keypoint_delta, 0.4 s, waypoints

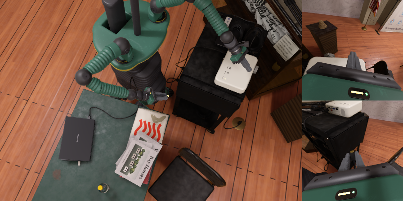R 77 1500 605, 83 53 16, 29 -18 -94, 20. L 592 1303 706, 64 58 -51, -62 -1 -79, 0. Base. Camera 1819, -1 93 36, 100 1 0

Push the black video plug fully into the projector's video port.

R622446540524477437503485473 L527515506484498484493498488 B500500500
